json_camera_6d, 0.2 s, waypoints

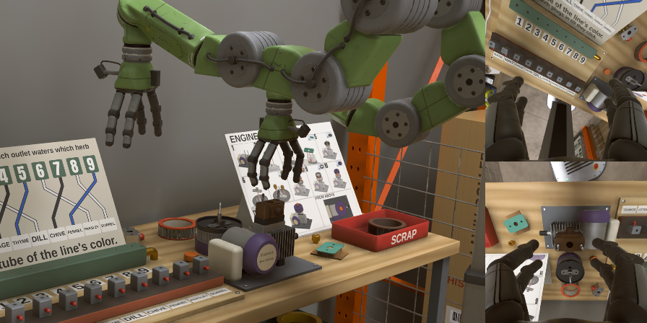R 75 39 1839, -4 98 21, -71 12 -69, 82, tips 19 -50 147, 18 49 147, -18 49 146, -18 -49 146. L -218 -54 1637, -5 98 21, 31 -18 93, 126, tips 18 74 147, 18 -74 147, -18 -74 147, -18 74 147. Base. Camera 635, 5 -98 -21
{"right": {"position": [0.075, 0.039, 1.839], "rotation": [0.703, 0.177, -0.688, -0.710, 0.124, -0.693], "gripper": 0.082, "thumb": [0.019, -0.050, 0.147], "index": [0.018, 0.049, 0.147], "middle": [-0.018, 0.049, 0.146], "ring": [-0.018, -0.049, 0.146]}, "left": {"position": [-0.218, -0.054, 1.637], "rotation": [-0.950, -0.115, 0.292, 0.309, -0.182, 0.934], "gripper": 0.126, "thumb": [0.018, 0.074, 0.147], "index": [0.018, -0.074, 0.147], "middle": [-0.018, -0.074, 0.147], "ring": [-0.018, 0.074, 0.147]}, "base": [0.000, 0.000, 0.000]}

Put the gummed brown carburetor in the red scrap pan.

{"right": {"position": [0.069, 0.051, 1.837], "rotation": [0.696, 0.182, -0.694, -0.716, 0.107, -0.690], "gripper": 0.082, "thumb": [0.019, -0.050, 0.147], "index": [0.018, 0.048, 0.147], "middle": [-0.018, 0.048, 0.146], "ring": [-0.018, -0.049, 0.146]}, "left": {"position": [-0.218, -0.054, 1.638], "rotation": [-0.950, -0.115, 0.292, 0.309, -0.182, 0.934], "gripper": 0.126, "thumb": [0.018, 0.074, 0.147], "index": [0.018, -0.074, 0.147], "middle": [-0.018, -0.074, 0.147], "ring": [-0.018, 0.074, 0.147]}, "base": [0.000, 0.000, 0.000]}
